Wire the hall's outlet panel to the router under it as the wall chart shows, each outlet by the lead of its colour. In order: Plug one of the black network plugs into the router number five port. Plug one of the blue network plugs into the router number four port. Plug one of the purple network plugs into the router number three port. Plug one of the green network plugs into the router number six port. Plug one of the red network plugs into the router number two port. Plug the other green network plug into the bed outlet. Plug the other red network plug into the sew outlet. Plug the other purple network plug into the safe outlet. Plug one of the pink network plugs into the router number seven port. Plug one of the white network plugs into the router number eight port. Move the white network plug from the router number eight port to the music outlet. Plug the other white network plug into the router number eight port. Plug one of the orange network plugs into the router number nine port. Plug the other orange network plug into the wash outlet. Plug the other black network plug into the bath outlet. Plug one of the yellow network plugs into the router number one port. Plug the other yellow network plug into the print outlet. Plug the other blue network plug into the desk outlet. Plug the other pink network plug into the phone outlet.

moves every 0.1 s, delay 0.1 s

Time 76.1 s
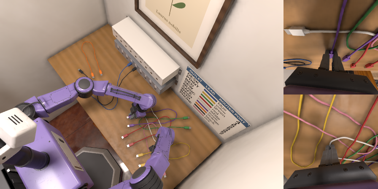C566 R533802310507599508425500566003e503688252 L485801347456589488526500403014e428736365

L500484500
L500473499500498500500
L502461497500494501500
L504454496500489502500
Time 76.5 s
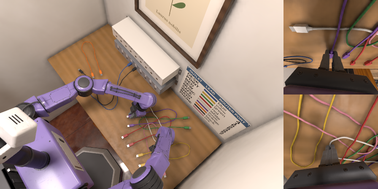C566 R533802310507599508425500566003e503688252 L485797347456589488526500403014e427733366

L506450495499485503500
L508449494498481504500e502473496
L509448493498479504500e502475495
L509448493497478504500
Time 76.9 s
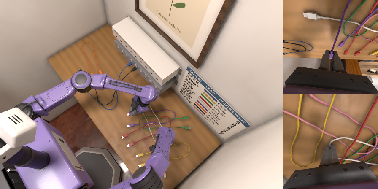C566 R533802310507599508425500566003e503688252 L487780346456588480542500409014e428722366

L510447493497478504500
L510448493497477504500
L510448493497478503500
L510448493497478503500
